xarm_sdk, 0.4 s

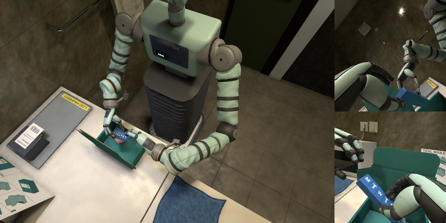R 482 -32 987, 18 63 -75, 98 -12 13, 22, tips 13 23 104, 17 57 105, 3 59 106. L 482 57 1045, 0 -75 -66, -1 66 -75, 42, tips 13 -12 105, 18 -67 106, 3 -67 105. Base. Camera 656 327 1757, -42 -26 -87, -50 87 -2
right.set_servo_cartesian([481.6, -32.0, 987.1, 170.1, -40.0, 89.4])
right.set_gripper_position(237)
right.move_thumb(13.0, 22.6, 103.8)
right.move_index(17.2, 56.9, 105.3)
right.move_middle(3.0, 58.6, 105.6)
left.set_servo_cartesian([481.8, 56.7, 1045.3, -131.2, -0.5, -179.7])
left.set_gripper_position(445)
left.move_thumb(12.8, -11.8, 105.0)
left.move_index(17.6, -66.6, 105.6)
left.move_middle(3.4, -66.7, 105.4)
base.move(0.0, 0.0, 0.0)

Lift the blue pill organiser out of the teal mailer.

right.set_servo_cartesian([481.8, -31.7, 986.8, 170.1, -39.9, 89.4])
right.set_gripper_position(80)
right.move_thumb(14.0, 42.6, 97.8)
right.move_index(16.8, 41.1, 100.1)
right.move_middle(4.0, 47.6, 101.6)
left.set_servo_cartesian([482.4, 54.6, 1048.9, -130.0, 0.2, -180.8])
left.set_gripper_position(447)
left.move_thumb(12.9, -11.6, 105.0)
left.move_middle(3.4, -67.1, 105.3)
